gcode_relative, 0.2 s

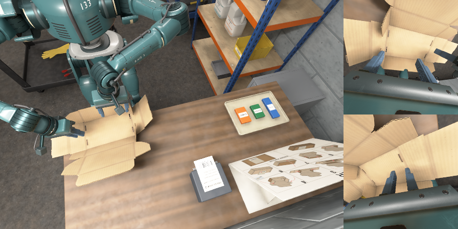R 492 -113 913, -4 35 -94, -21 -92 -34, 24. L 477 63 1001, 1 -13 -99, 3 -99 13, 80. Base. Camera 849 170 1623, -43 15 -89, 28 96 2

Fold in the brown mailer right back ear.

T1 G91 G1 X1.2 Y-17.5 Z2.6 A5.6 B1.2 C-3.5 S8.7
T2 G91 G1 X10.4 Y-13.7 Z-15.1 A4.6 B0.2 C0.0 S88.3
